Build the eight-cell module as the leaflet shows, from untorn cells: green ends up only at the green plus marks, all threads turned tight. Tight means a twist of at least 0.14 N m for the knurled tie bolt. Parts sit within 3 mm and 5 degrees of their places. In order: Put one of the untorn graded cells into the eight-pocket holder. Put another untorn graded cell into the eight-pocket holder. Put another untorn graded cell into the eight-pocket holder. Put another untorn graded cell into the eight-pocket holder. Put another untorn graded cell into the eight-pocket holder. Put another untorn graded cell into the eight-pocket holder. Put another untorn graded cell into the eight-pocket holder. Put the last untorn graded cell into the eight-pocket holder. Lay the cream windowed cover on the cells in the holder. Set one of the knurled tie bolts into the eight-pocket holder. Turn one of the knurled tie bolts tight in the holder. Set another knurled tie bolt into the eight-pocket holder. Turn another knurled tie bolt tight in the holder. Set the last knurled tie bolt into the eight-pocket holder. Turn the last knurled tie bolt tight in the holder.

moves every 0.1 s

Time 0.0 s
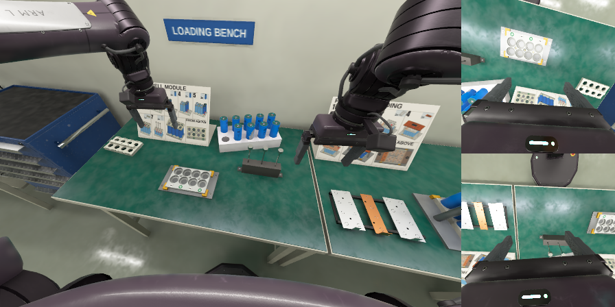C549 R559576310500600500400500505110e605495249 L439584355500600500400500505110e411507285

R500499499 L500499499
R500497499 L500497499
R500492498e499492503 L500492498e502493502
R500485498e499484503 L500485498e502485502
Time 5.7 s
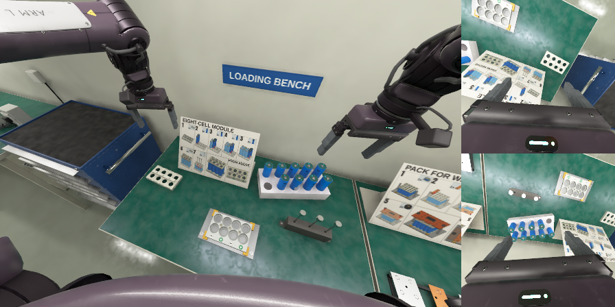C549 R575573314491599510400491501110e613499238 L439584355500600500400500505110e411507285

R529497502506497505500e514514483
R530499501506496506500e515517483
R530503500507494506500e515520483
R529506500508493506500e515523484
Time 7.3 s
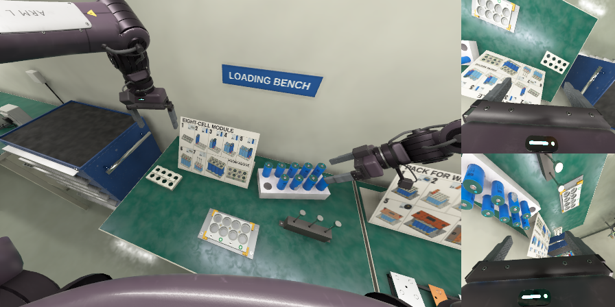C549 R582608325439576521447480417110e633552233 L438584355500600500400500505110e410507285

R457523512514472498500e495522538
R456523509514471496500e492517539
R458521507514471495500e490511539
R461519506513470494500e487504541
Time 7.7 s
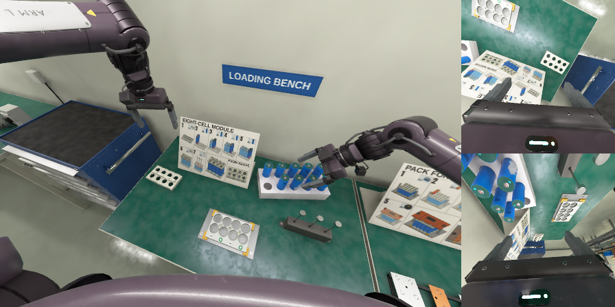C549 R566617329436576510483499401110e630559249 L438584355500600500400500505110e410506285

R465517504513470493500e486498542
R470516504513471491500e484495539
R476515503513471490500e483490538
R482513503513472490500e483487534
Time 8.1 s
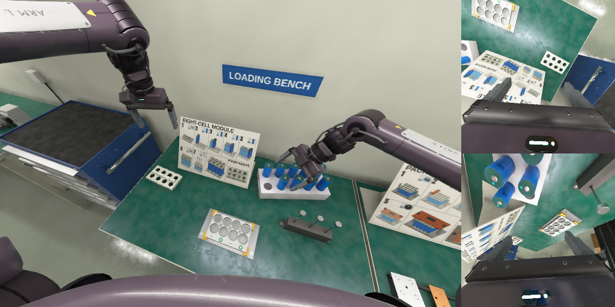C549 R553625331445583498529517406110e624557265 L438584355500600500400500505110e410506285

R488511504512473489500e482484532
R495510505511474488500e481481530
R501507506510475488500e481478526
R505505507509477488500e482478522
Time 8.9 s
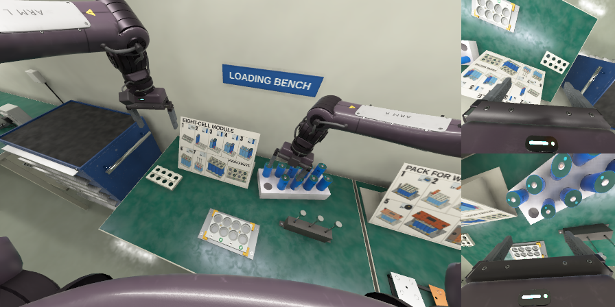C549 R556630339484599495590513458110e609540283 L439584355500600500400500505110e411507285

R515496508504486490500e485484510
R514495507504489492500e488488507
R512496506503491493500e489488506
R510496505502493494500e489490506
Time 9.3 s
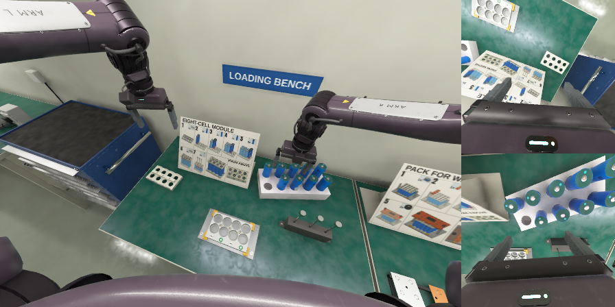C549 R562629342496600499597503474110e605533286 L439584355500600500400500505110e410507285

R507496503502495495500e492493504
R505497501
R502498500
R501499499500500500500
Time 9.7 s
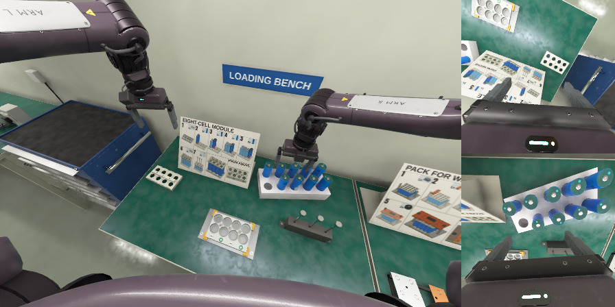C549 R564628344500600500597500478110e603531286 L439584355500600500400500505110e411506285

hold
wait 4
R499499497
hold
hold
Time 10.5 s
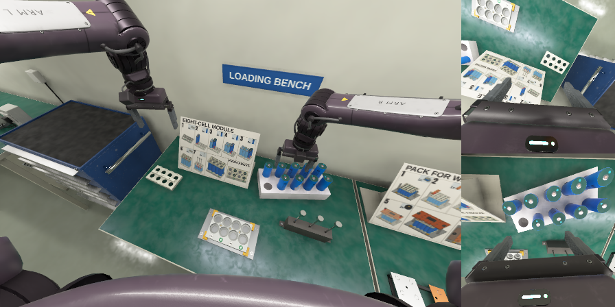C549 R564628343500600500597500478110e603531286 L439584355500600500400500505110e411506285

R501514500500500500460 L499509493500517500460
R501528501500500500460 L497518488500534500460
R501532500500500499460 L496522485500543500460e492502495
R500526501 L496523484500547500500e492502495
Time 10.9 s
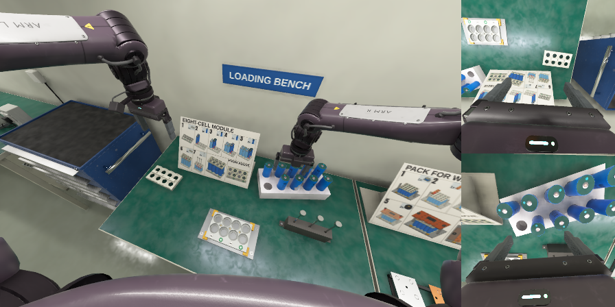C549 R564637344500600499597500478100e602535288 L438591351500600500411500546108e407507283

R500515500501500500460 L496524483500548500460e487509498
R500504499501500500466 L496525483500548500460e484516501
L496525483500548500474e485516500
L496525483500548500500e487517500
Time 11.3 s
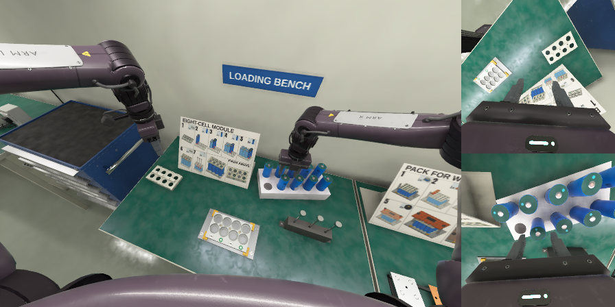C549 R564642344501600500597499478051e602537289 L436602344500600500465500594053e400512281

L497524484500549500500e486519500
L497524484500549500500e488518500
L496524484500548500500e488517499
L496524483500548500500e488519499
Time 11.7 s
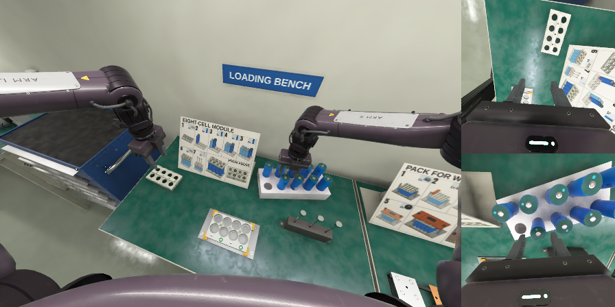C549 R564641344501600500597500478051e602537289 L434613338500600500538500593053e393520280

L497524483500549500500e490517499
L497524484500548500500e491518499
L497521486500542500500e492516499
L498517488500534500500e493515499
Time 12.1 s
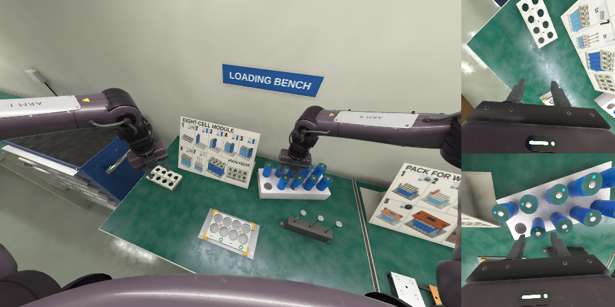C549 R564641344501600500597499478051e602537289 L433624332500600500589500546053e388528278

L499509493500520500500e495512500
Le499506502
hold
hold
hold
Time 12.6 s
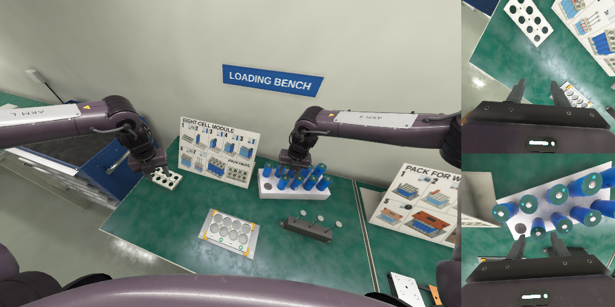C549 R564642344501600500597499478051e602537290 L432627330500600500595500530053e387531277

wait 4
R501499499 L501499497
hold
hold
hold
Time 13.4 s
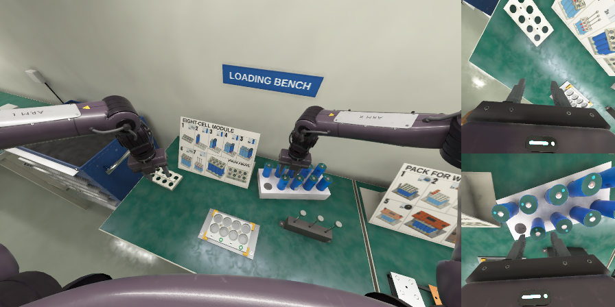C549 R564642344501600500597499478051e602537289 L433627330500600500595500530053e387531277

R501512499 L500499499
R501525499500500501500
R501529499
R501525500
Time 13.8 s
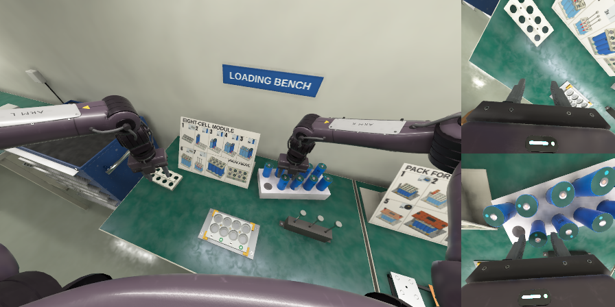C549 R564649345500600500597500478051e601542291 L432627330500600500595500530053e387531277

R501514499
hold
R500499498
hold
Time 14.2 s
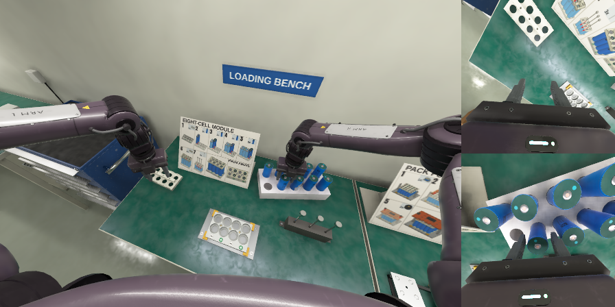C549 R564654345500600500597500478051e600544292 L432627330500600500595500530053e387531277

R500499499500500500460
R501499499500500500460
R501499499500500500460
hold
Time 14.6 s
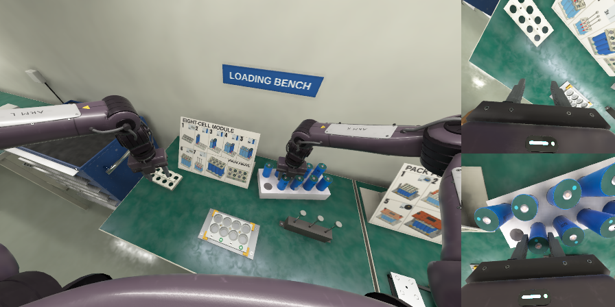C549 R564654345500600500597500478039e600544292 L432627330500600500595500530053e387531277

R501500499500500500461
hold
R500497499 L503498499501501498500
R500483499 L516495499501503490500
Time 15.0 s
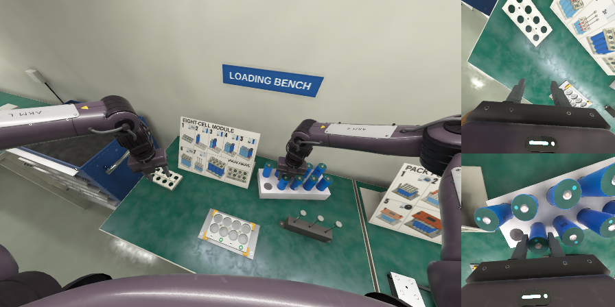C549 R564653344500600499597500478039e600544292 L434626330503600500596497529053e386532277

R500465499e502480496 L530491498501505482500
R500452498 L537489497501506476500e488516488
R499449497501500502500 L540488497501507473500
R491452493502500510500 L540487498501507472500
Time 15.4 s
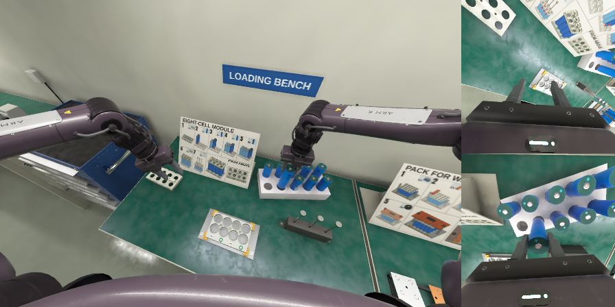C549 R564634344496600501597504478039e603535288 L450622330538592500591462519053e381538271

R484460489504500518500 L540485499501507472500
R481472487505500523500 L540485498501507472500
R479481485506500526500 L540485498501507472500
R478485485506500527500 L539485498501507471500
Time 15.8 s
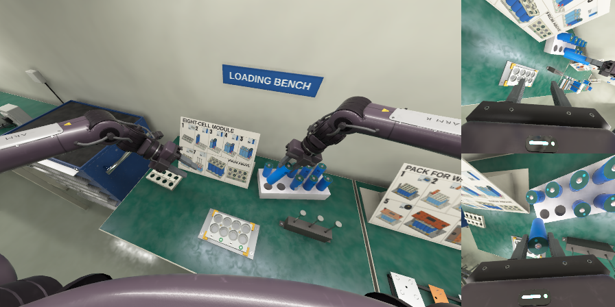C549 R554623338462592509590539479039e618537273 L467615330572569495569428510053e379544268

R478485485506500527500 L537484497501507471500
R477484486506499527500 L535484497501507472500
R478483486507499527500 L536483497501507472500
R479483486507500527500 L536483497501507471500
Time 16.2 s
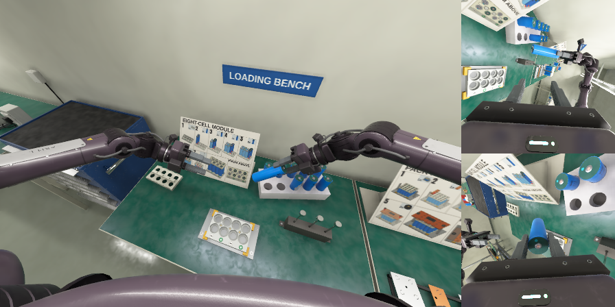C549 R545616333429569516567573485038e628546257 L483608329593533486534406502053e380551272

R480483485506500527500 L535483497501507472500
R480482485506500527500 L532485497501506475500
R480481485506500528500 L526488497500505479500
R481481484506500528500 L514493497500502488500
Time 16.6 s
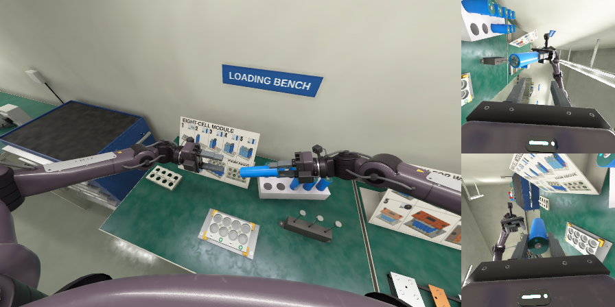C549 R536609327408533520532594492038e631552247 L496603328597501477501400500053e386563279

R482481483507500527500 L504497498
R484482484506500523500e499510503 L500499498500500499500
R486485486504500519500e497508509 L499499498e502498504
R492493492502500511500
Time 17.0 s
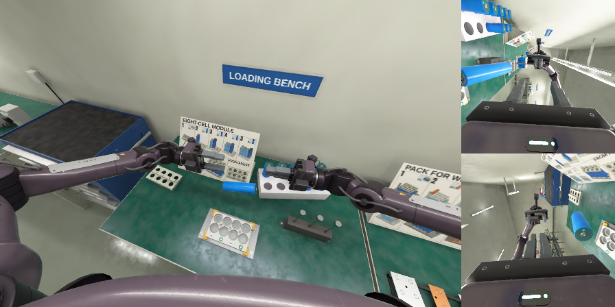C549 R530602321402502522501600500000e631556247 L496602329597500478500400500053e387564280

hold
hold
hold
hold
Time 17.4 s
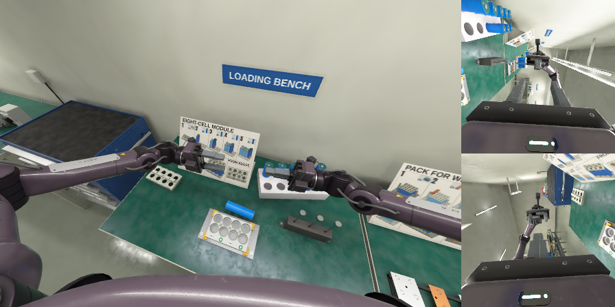C549 R530602321402500522500600500000e631557247 L496602328597500478500400500053e387563280

hold
R495511498505498490540 L486499502
R490524498511496481540 L471499506
R487530498514495476540 L462500508
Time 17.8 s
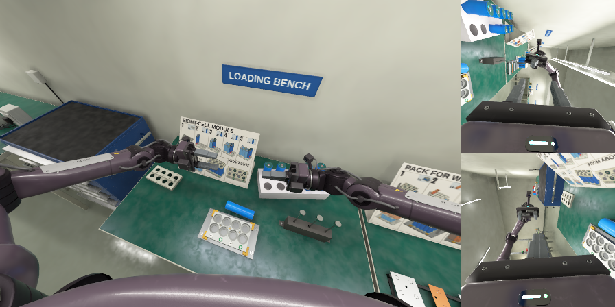C549 R527609321403516519518598511000e630556249 L488602330597500478500400500053e385563278

R487534497514495473540 L460500508
R489534497514494472540 L465499507
R489534497514493472538 L473499504
R490534498513490472500e487490534 L486499502
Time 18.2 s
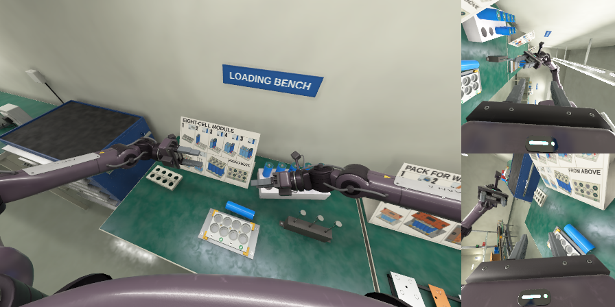C549 R522625320415551517553577534050e628553257 L475602333598500478500400500053e383561274

R491533497512487473500e482487540 L496499500
R492532498511486473500e477488542
R492533497509485474500e471488545
R492532497508485474500
